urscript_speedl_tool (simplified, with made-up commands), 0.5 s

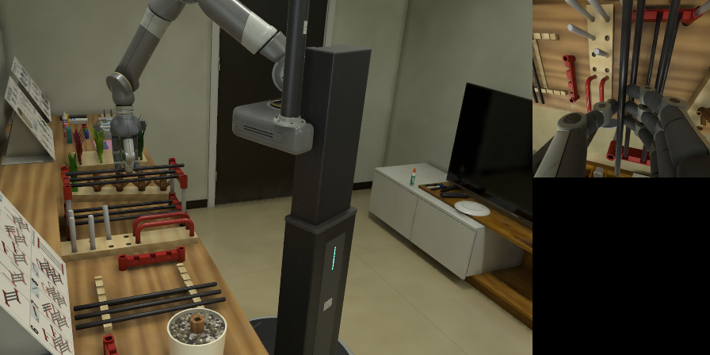R -426 611 1586, 7 98 -16, -39 17 90, 8, tips 0 -16 176, 30 15 178, 0 16 178, -30 15 178. Base. Camera 846, 2 36 93, 100 -6 0

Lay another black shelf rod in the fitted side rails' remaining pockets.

speedl(in_tool([-0.010, 0.203, -0.048, 0.00, 0.00, 0.00]), a=5)
rq_move(255)
set_thumb([0.000, 0.000, 0.000])
set_index([0.000, 0.000, 0.000])
set_middle([0.000, 0.000, 0.000])
set_ring([0.000, 0.000, 0.000])
set_base([0.000, 0.000, 0.000])
